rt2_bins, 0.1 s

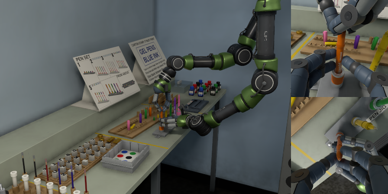R 511 172 989, 0 0 -100, -62 -78 0, 1, tips 0 -10 146, 12 10 147, -12 5 146. L 508 167 925, 99 -1 -17, 0 -100 0, 7, tips 0 11 145, 12 -12 147, -12 -12 146. Base. Camera -114 1621 1545, 42 -85 -30, -90 -44 0

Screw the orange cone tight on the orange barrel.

0 128 128 128 128 128 128 250 128 127 128 128 130 128 128 130 128 128 128 128 128 128 128 255 128 128 128 128 128 128 128 128 128 128 128 128
